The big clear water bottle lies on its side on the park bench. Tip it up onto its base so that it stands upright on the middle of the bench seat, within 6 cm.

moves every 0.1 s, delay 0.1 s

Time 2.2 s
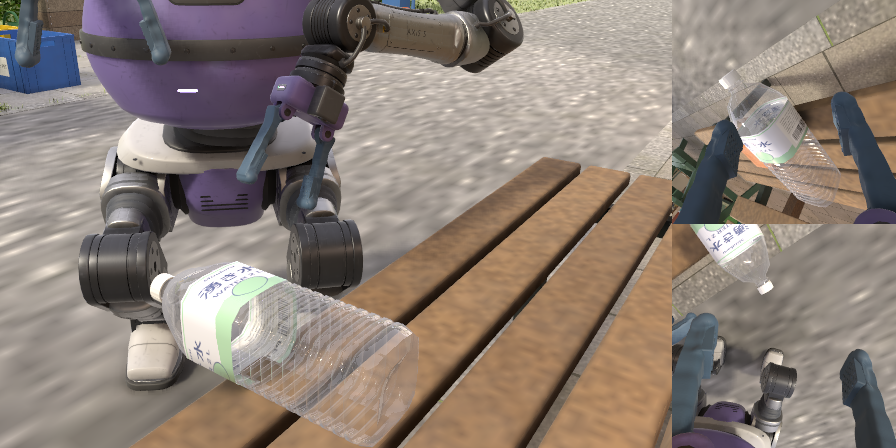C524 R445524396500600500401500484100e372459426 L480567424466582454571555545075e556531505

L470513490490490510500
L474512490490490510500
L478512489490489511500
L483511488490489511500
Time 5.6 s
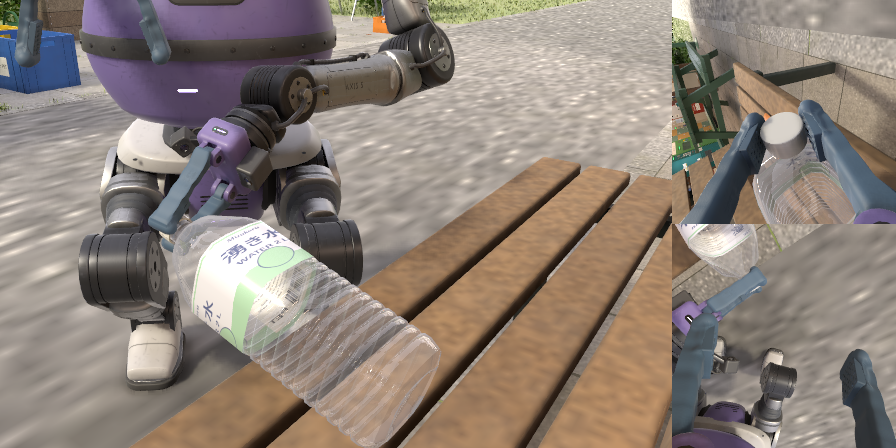C524 R445524396500600500401500485100e372459426 L458565395451552430507582557026e531539499

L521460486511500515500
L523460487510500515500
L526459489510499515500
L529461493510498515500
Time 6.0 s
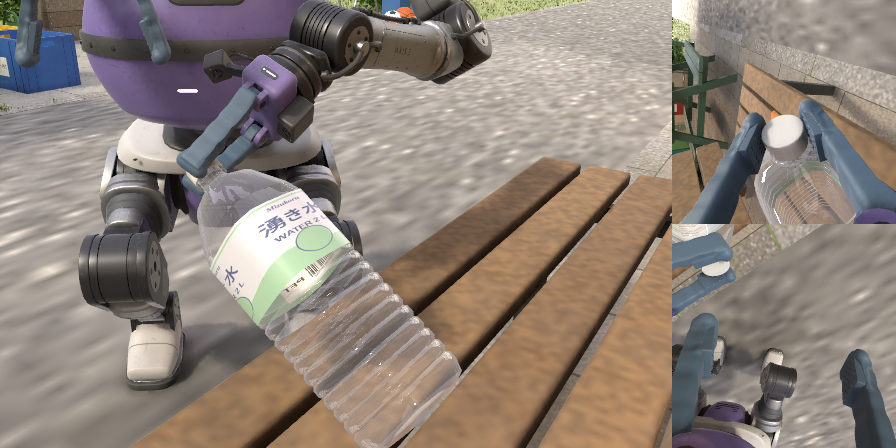C524 R445524396500600500401500485100e372459426 L467547389439550438489571569026e543531490

L532464496510497515500
L535468498510497515500
L538472500510497514500
L540477502509496514500
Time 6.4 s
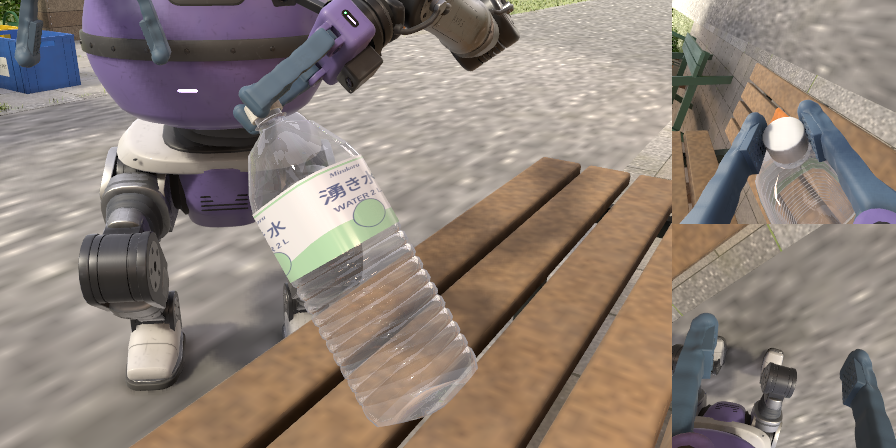C524 R445524396500600500401500484100e372459426 L482532387431545443471555579024e552526489

L542481502509496515500
L544484502509496516500e518493513
L545486503509496515500
L546489502508496515500
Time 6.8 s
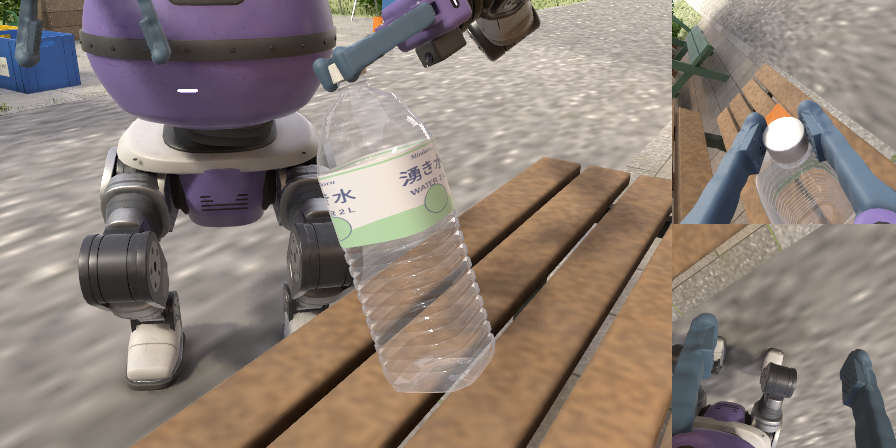C524 R445524396500600500401500484100e372459426 L501524389425536445456535583024e560523494

L547493500508497516500
L547496496508497516500
L544499494508498515500
L537502492507499513500
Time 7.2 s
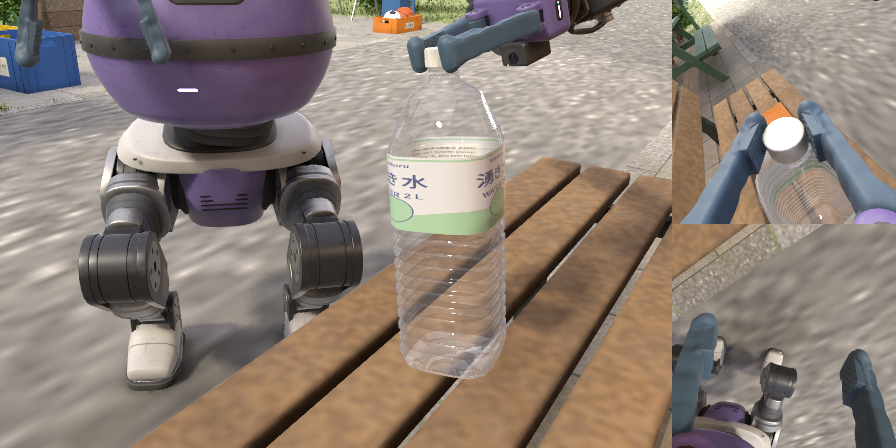C524 R445524396500600500401500485100e372459426 L522521388420524445446512583024e564521497

L527505491505499510500
L514507494503499505500
L504508498
L500508500
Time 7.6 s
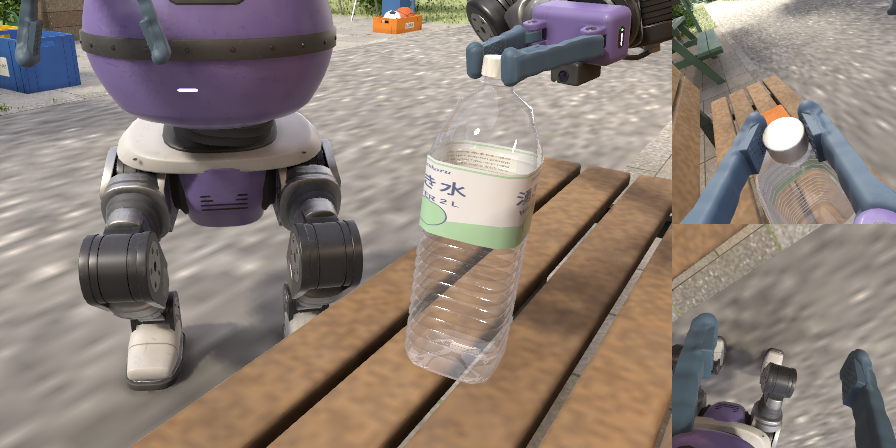C524 R445524396500600500401500484100e372459426 L532522385418517446445500583024e563520494

L500508500
hold
hold
L495508498501500497500
L490509496502500495500
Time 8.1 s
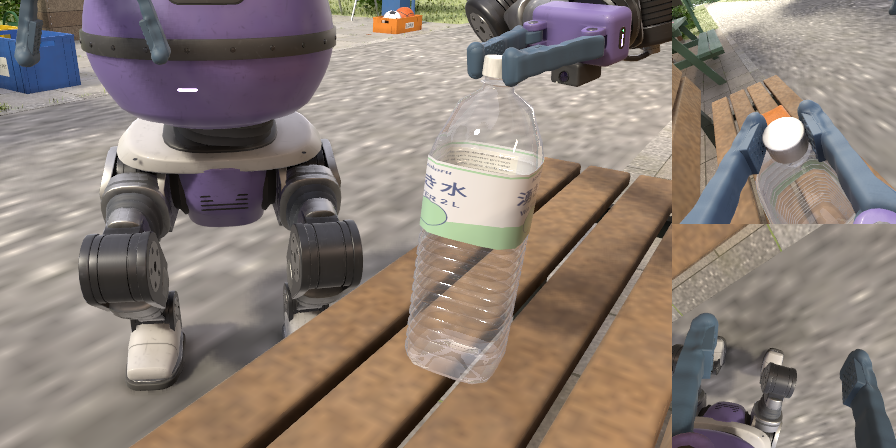C524 R445524396500600500401500485100e372459426 L532522385418517445445500583024e563520493

L488509496503500495500
L490508497502500495500
hold
L499507500
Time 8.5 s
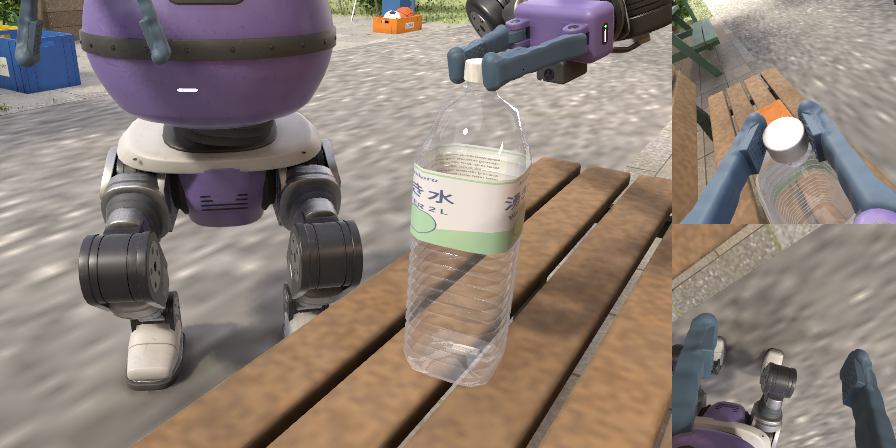C524 R445524396500600500401500484100e372459426 L528523383419523446445501583024e563519492

hold
hold
L500501500500500500500
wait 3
L500500500500500500500
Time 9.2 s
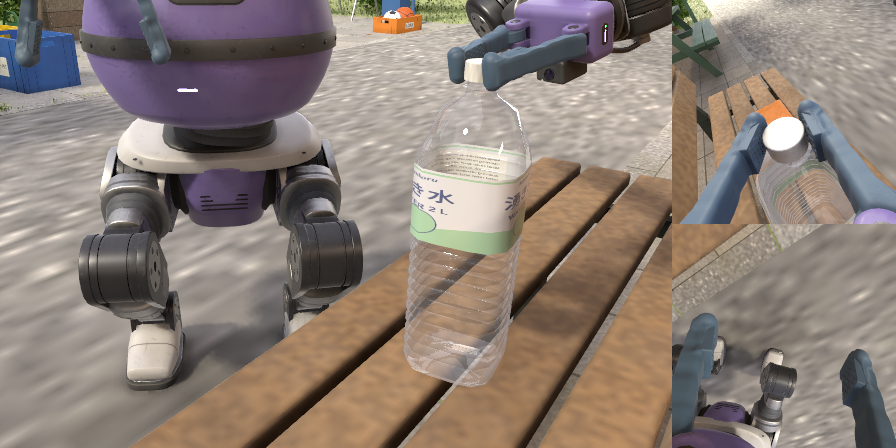C524 R445524396500600500401500484100e372459426 L528523383419523446445501583024e563519492

hold
hold
hold
L500500500500500500535
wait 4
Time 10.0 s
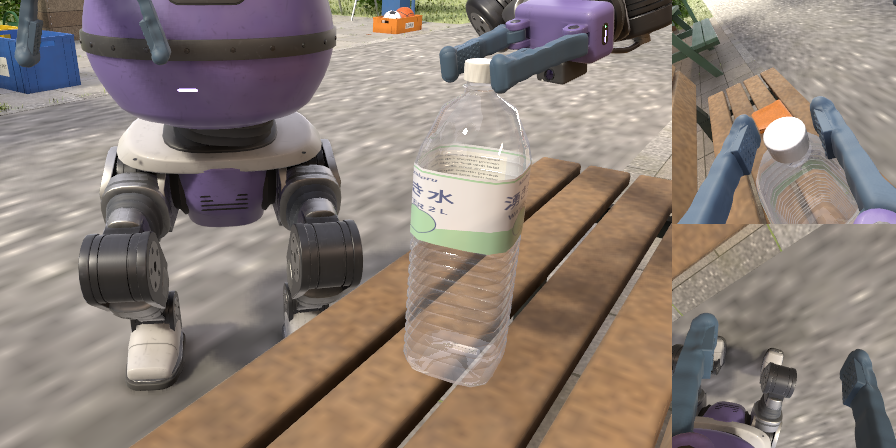C524 R445524396500600500401500485100e372459426 L528523383419523446445501583056e563519492

hold
L503500501500500500540
L512499508501500499500
L522496516
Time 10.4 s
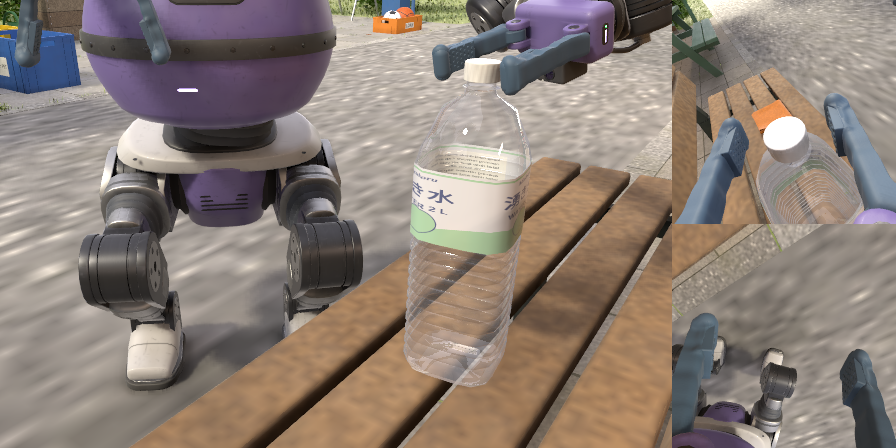C524 R445524396500600500401500484100e372459426 L528523383419523446445501583074e563519492

L530489521500500499500
L533483523
L531480522
L526482517
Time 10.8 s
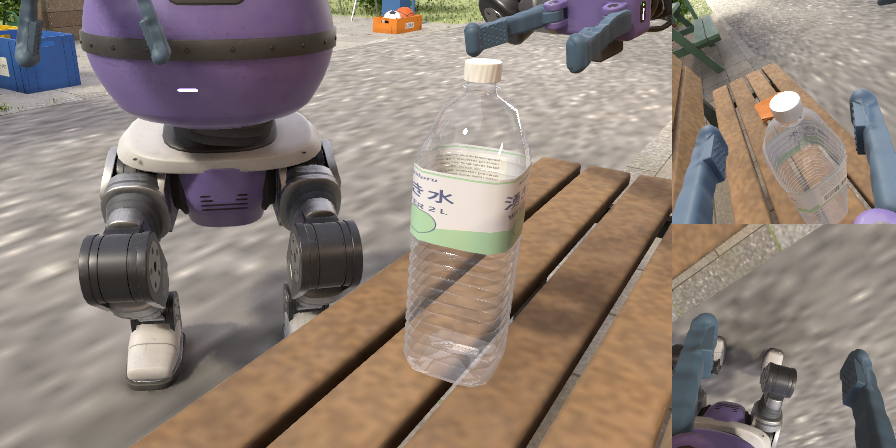C524 R445524396500600500401500485100e372459426 L541518392420525446444501583100e570517500

L514489509
L504497503
hold
hold
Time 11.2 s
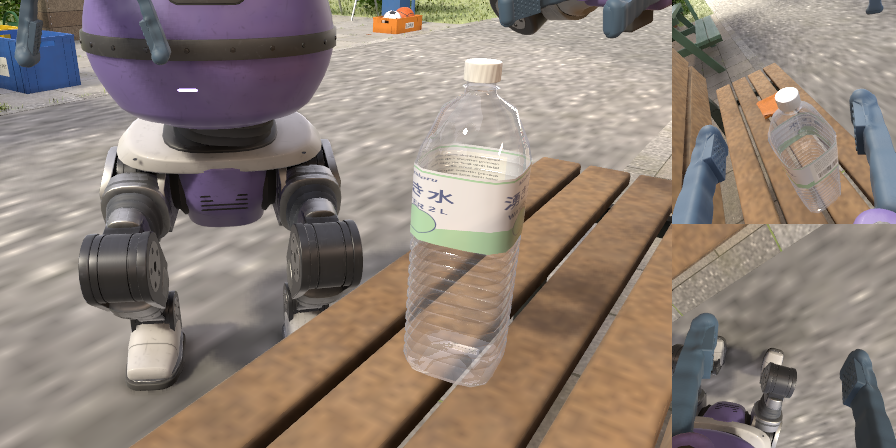C524 R445524396500600500401500485100e372459426 L548513397420525446445501583100e574514503

hold
hold
hold
hold
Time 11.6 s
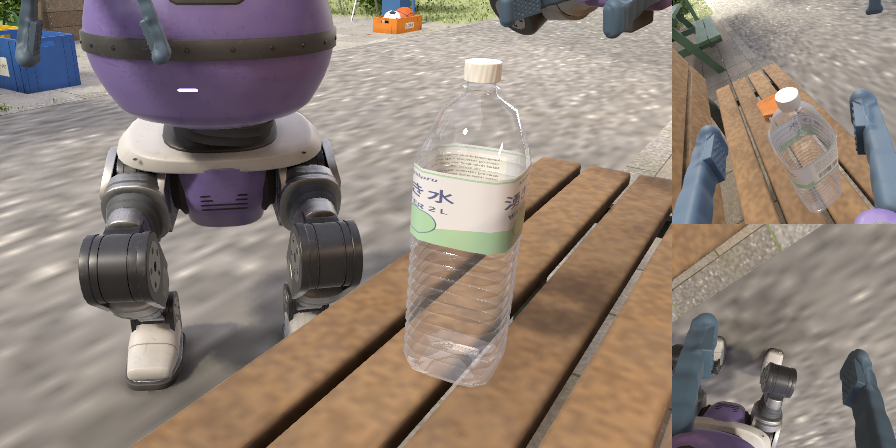C524 R445524396500600500401500484100e372459426 L548513397419525446445501583100e574514503

hold
hold
hold
hold
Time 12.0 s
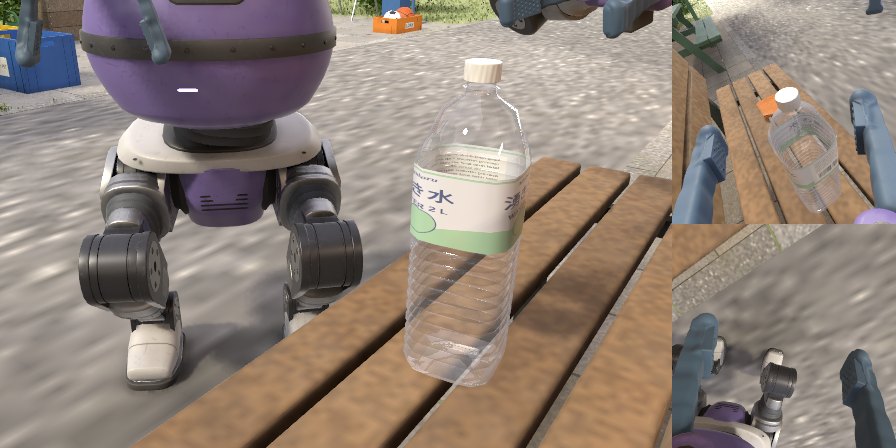C524 R445524396500600500401500484100e372459426 L548513397419525446445501583100e574514503

done
